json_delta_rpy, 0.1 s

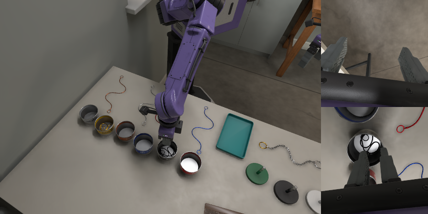R 506 -495 91, 0 0 -100, -75 66 0, 23. L 521 197 198, 0 0 -100, 0 100 0, 94. Camera 799 -687 753, -53 29 -80, 48 88 0

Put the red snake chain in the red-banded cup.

{"right": {"position": {"x": -18.7, "y": 9.8, "z": 0.0}, "rotation": {"roll": 0.1, "pitch": 0.2, "yaw": 0.4}, "grip": 0.34}}
